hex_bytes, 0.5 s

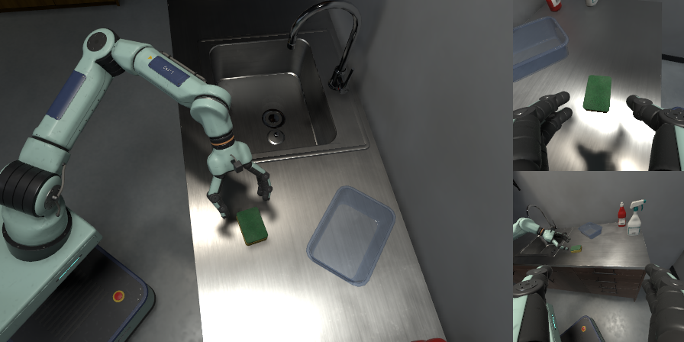R -332 696 -87, 74 54 39, 30 25 -92, 152, tips 0 -92 177, 15 90 178, -15 90 178. L 25 967 393, 31 78 -54, -87 0 -50, 96, tips 0 60 177, 15 -58 178, -15 -58 178. Camera 1973, 5 89 45, 100 -6 0

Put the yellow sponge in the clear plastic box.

8008008008008008000008008008008008008008008008007E07F1AF97F37FD80073C8007BD800800860800800865800
